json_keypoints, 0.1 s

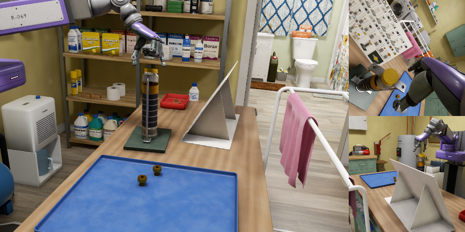R 627 188 307, 2 -26 -97, 100 9 0, 55, tips 15 -4 122, 15 97 120, 6 36 87, -9 32 78, -18 32 71. Base. Camera 908 -838 503, -17 92 -34, 98 19 5
{"arm": {"points": [624.4, 218.6, 422.8, 589.7, 184.3, 306.9, 664.7, 190.9, 307.0], "thumb": [15.0, -3.5, 122.1], "index": [15.4, 97.4, 120.4], "middle": [6.0, 36.2, 86.9], "ring": [-8.8, 31.6, 78.4], "little": [-18.5, 32.3, 70.6]}, "base": [0.0, 0.0, 0.000]}

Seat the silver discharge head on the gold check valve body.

{"arm": {"points": [625.3, 215.0, 408.9, 597.4, 181.2, 293.1, 658.5, 186.5, 293.0], "thumb": [15.0, 7.5, 122.1], "index": [15.4, 87.4, 122.4], "middle": [6.0, 36.1, 86.7], "ring": [-9.0, 31.6, 78.5], "little": [-17.7, 32.4, 70.4]}, "base": [0.0, 0.1, 0.000]}
